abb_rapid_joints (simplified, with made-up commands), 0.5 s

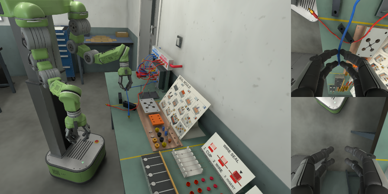R joints 35 -27 89 43 48 -132 -21, 405 -422 122, 0 0 -100, 82 57 0, 27, tips 18 -21 147, 18 21 146, -18 22 146, -18 -21 146. L joints -15 -26 86 56 58 -129 -81, 488 38 186, 16 -24 -96, 83 56 0, 3, tips 18 7 148, 18 -11 148, -18 -10 148, -18 9 148. Torso joints 744. Base. Camera 837 -938 756, -17 83 -52, 97 24 6
T_ROB_R: MoveAbsJ [34.7,-26.9,88.8,42.5,48.4,-131.9,-21.0], v10, fine, tool0;
T_ROB_R: g_MoveTo 26.6;
T_ROB_R: Set_thumb [18.2,-21.5,146.6];
T_ROB_R: Set_index [18.4,21.2,146.4];
T_ROB_R: Set_middle [-18.4,21.6,146.4];
T_ROB_R: Set_ring [-18.4,-21.4,146.5];
T_ROB_L: MoveAbsJ [-15.1,-26.1,85.8,56.3,57.7,-129.2,-80.7], v10, fine, tool0;
T_ROB_L: g_MoveTo 2.5;
T_ROB_L: Set_thumb [18.3,7.2,148.2];
T_ROB_L: Set_index [18.4,-11.3,147.8];
T_ROB_L: Set_middle [-18.4,-10.3,148.5];
T_ROB_L: Set_ring [-18.4,8.8,148.3];
Set_torso [744.4];
Set_base [0.0,0.0,0.0];

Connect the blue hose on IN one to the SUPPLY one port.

T_ROB_R: g_MoveTo 26.5;
T_ROB_R: Set_thumb [18.2,-22.0,147.0];
T_ROB_R: Set_index [18.4,21.5,146.4];
T_ROB_R: Set_middle [-18.4,21.7,146.6];
T_ROB_R: Set_ring [-18.4,-21.7,146.5];
T_ROB_L: MoveAbsJ [-15.1,-27.2,80.3,57.3,51.2,-124.6,-81.5], v150, fine, tool0;
T_ROB_L: g_MoveTo 0.0;
T_ROB_L: Set_thumb [18.3,-18.3,134.2];
T_ROB_L: Set_index [18.4,22.9,127.8];
T_ROB_L: Set_middle [-18.4,24.2,127.2];
T_ROB_L: Set_ring [-18.4,-24.3,127.1];
Set_base [-0.2,-0.1,0.0];
